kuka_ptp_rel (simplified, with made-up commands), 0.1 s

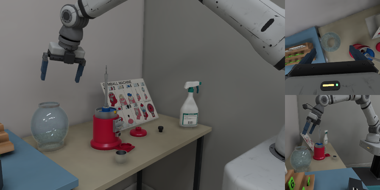R joints -22 45 67 -6 45 32, 765 270 271, 40 8 -91, -9 -99 -12, 110. Torso joints 377. Camera -30 579 372, 73 -65 -19, -66 -75 3

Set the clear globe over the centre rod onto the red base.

PTP_REL {A1 -0.05, A2 0.85, A3 -0.03, A4 1.23, A5 -1.93, A6 -7.47}
